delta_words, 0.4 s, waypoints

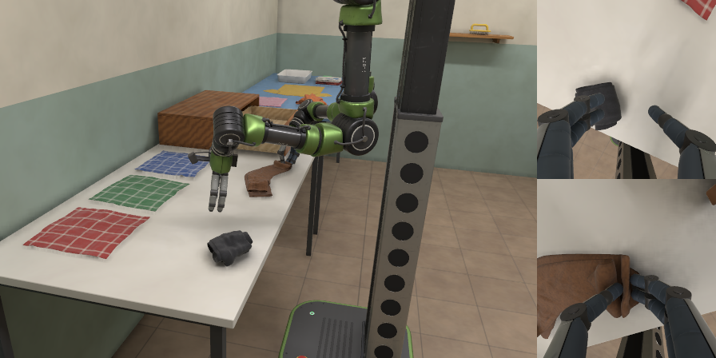R 89 621 1750, -19 97 -18, 70 26 67, 10, tips 0 -13 146, 12 14 147, -12 13 147. L -128 505 1109, -14 99 -2, -15 0 99, 59, tips 0 39 146, 12 -38 147, -12 -38 146. Base. Camera 642, 1 37 93, 100 -3 0

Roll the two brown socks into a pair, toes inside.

R left 3 up 1 near 3 tipaway 0 close 10t500530483i500477489m500475488 L right 0 open 1t500500500i500500500m500500500 B500500500
